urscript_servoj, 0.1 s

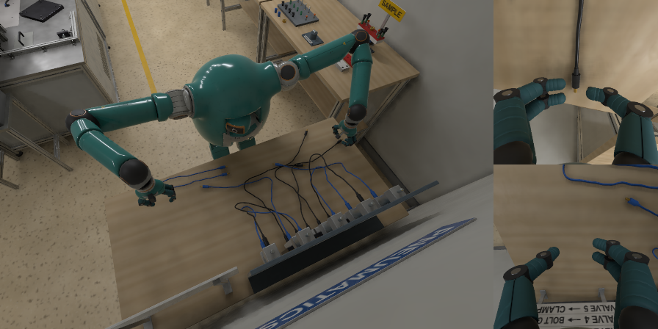R joints -16 104 46 116 108 -94 -58, 345 -421 176, 1 0 -100, 0 100 0, 50, tips 0 -34 146, 12 33 147, -12 33 147. L joints 79 114 -84 126 88 -69 48, 314 475 29, -5 16 -99, -97 -25 1, 27, tips 0 23 130, 12 -21 131, -12 -21 131. Torso joints 446. Base. Camera 713 -250 974, -42 20 -88, 40 92 2
servoj([-0.2779, 1.8230, 0.7971, 2.0214, 1.8802, -1.6475, -1.0175]) # right
rq_move(154) # right
set_thumb([0.000, -0.034, 0.146]) # right
set_index([0.012, 0.033, 0.147]) # right
set_middle([-0.012, 0.033, 0.147]) # right
servoj([1.3807, 1.9817, -1.4654, 2.1918, 1.5354, -1.2080, 0.8291]) # left
rq_move(201) # left
set_thumb([0.000, 0.023, 0.130]) # left
set_index([0.012, -0.021, 0.131]) # left
set_middle([-0.012, -0.021, 0.131]) # left
set_torso([0.446])
set_base([0.000, 0.000, 0.0000])

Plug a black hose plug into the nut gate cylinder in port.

rq_move(153) # right
servoj([1.3772, 1.9702, -1.4654, 2.1957, 1.5268, -1.2062, 0.8456]) # left
